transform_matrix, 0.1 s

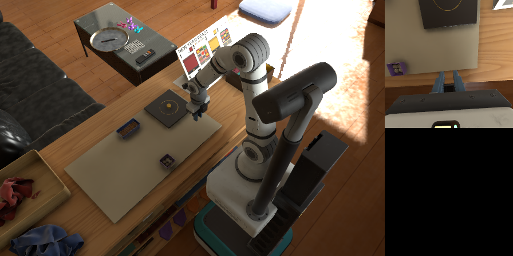R 410 -8 160, 0 -1 -100, 3 -100 1, 21. Base. Camera -212 643 1308, 42 -41 -81, -70 -71 0
matrix: 0.999 0.032 0.005 0.410 0.032 -0.999 -0.011 -0.008 0.004 0.012 -1.000 0.160; gripper: 0.021
base: 0.000 0.000 0.000

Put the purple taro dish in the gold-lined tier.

matrix: 0.999 0.033 0.004 0.405 0.033 -0.999 -0.003 0.051 0.004 0.003 -1.000 0.160
